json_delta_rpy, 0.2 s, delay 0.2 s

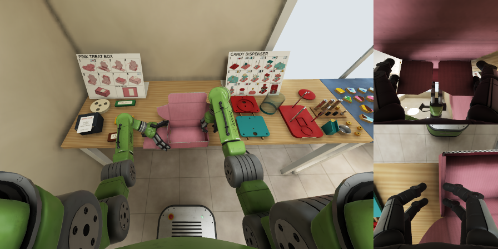R 546 -131 935, 1 3 -100, -5 100 2, 31, tips 18 -26 147, 18 22 144, -18 22 144, -18 -25 147. L 532 109 878, 1 -82 -57, 100 1 0, 126, tips 19 86 139, 18 -86 139, -18 -87 139, -18 86 139. Base. Head 0 55. Camera 99 3 1607, 58 0 -82, 0 -100 0

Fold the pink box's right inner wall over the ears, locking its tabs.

{"right": {"position": {"x": 5.7, "y": 11.3, "z": 24.2}, "rotation": {"roll": -0.1, "pitch": -2.1, "yaw": 0.2}, "grip": 0.31, "index": {"index_x": 0.0, "index_y": 1.2, "index_z": 0.4}, "middle": {"middle_x": 0.0, "middle_y": 1.0, "middle_z": 0.2}}, "left": {"position": {"x": 1.9, "y": -0.6, "z": -1.2}}}
